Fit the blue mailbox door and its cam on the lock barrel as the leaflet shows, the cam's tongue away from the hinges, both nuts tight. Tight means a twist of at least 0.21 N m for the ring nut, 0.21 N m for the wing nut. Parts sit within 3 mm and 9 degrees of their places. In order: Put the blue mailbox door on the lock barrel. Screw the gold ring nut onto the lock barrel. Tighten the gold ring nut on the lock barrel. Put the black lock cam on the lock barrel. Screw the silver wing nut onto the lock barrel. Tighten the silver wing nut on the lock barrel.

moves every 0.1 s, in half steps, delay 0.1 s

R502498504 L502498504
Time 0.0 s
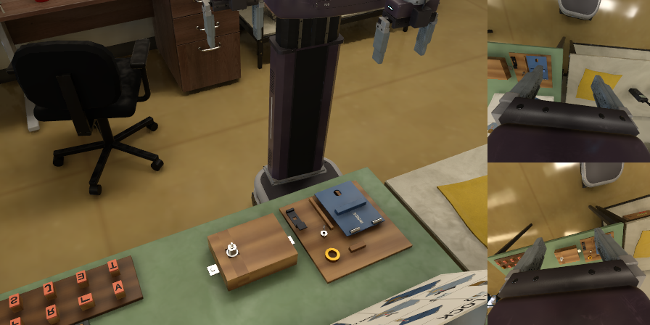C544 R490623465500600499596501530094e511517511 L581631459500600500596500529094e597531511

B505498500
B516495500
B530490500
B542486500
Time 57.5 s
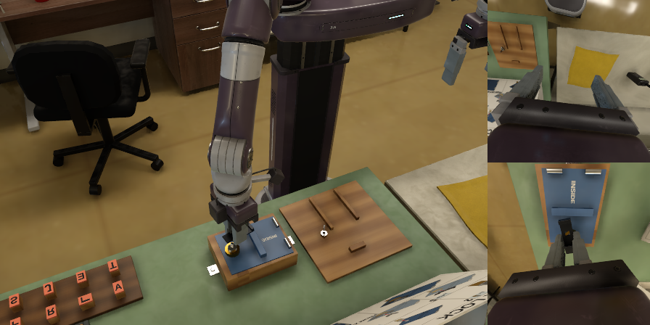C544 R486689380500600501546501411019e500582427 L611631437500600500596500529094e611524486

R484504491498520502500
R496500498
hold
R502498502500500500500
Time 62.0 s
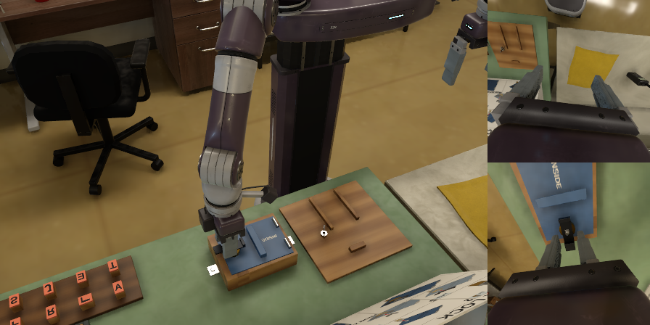C544 R483689378499600500537500407033e499584426 L611631437500600500596500529094e611524486

R522466509500488500500
R543478516500476500488
R573490525500460498500
R600496534502446498500
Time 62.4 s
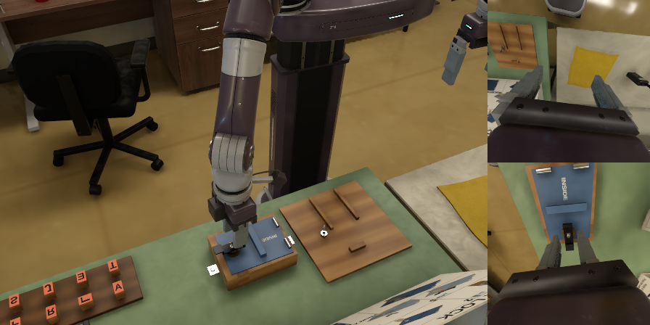C544 R495686382499600499558500419021e504576427 L611631437500600500596500529094e611524486

R616500541502436500500
R624504545500430500500
R626514544500430498500
R620528543502432498500
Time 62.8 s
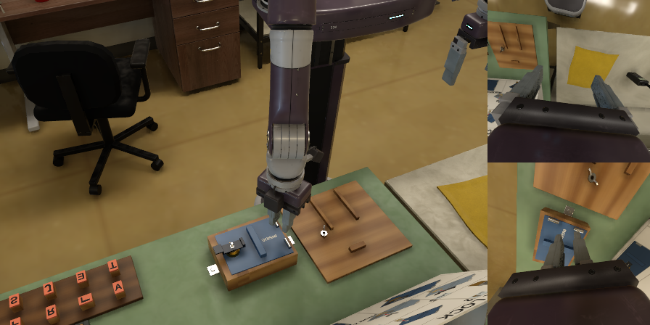C544 R522688390499600499591501458021e520571428 L612631437500600500596500529094e611524486

R604536535502442498500
R581538528500454498500
R551530518500470496500
R527518511500486498500
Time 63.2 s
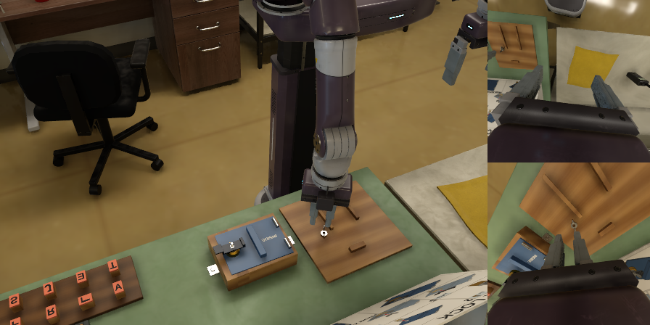C544 R537695395500600500599500486021e532576428 L612631437500600500596500529094e611524486

R510506506500494498500
hold
hold
hold
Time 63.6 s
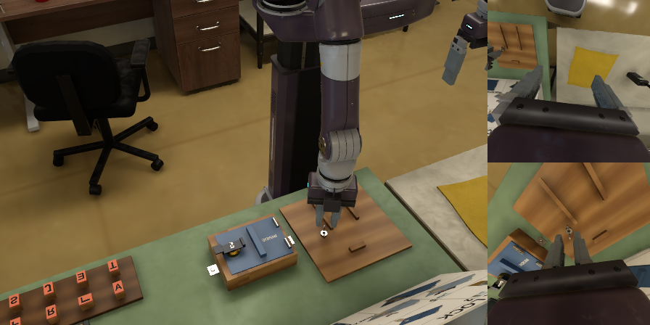C544 R538696395500600500599500488021e533577428 L612631437500600500596500529094e611524486

hold
R500502502
R500508502500502500500
R500516502
R500522500
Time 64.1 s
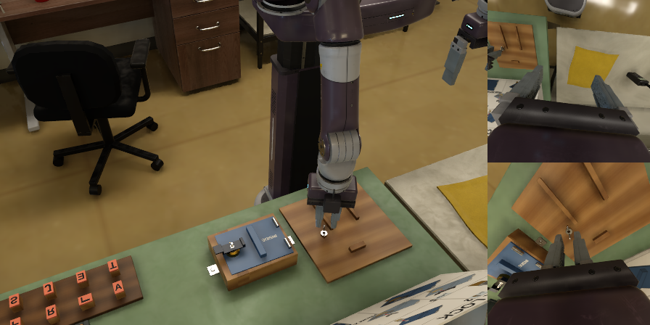C544 R538697395500600500599500487021e533579428 L612631437500600500596500529094e611524486

R500526502
R500526502
R500518502
R500510502
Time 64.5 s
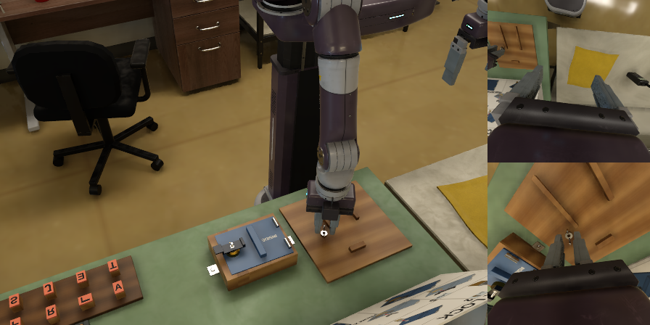C544 R538703395500600500599500487021e533584427 L612631437500600500596500529094e611524486

hold
hold
R500498502498500500478
hold
